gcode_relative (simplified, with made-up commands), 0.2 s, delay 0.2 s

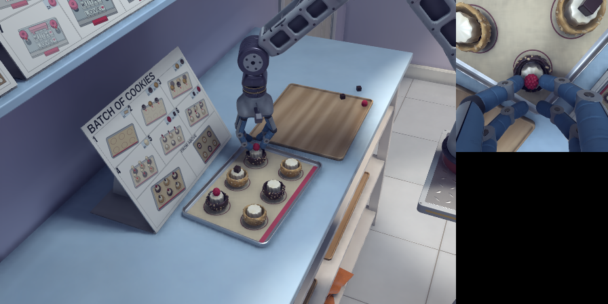R 825 216 920, 0 0 -100, 83 55 0, 17, tips 18 -17 147, 18 16 147, -18 13 146, -18 -13 146. Camera 328 1240 1743, 39 -69 -60, -88 -46 -5

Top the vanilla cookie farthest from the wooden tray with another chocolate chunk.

G91 G1 X-0.1 Y0.0 Z-0.6 A0.0 B0.0 C0.0 S22.7
M100 (thumb) 0.0 -1.6 0.2
M100 (index) 0.0 2.1 0.2
M100 (middle) 0.0 2.1 0.0
M100 (ring) 0.0 -2.6 0.0
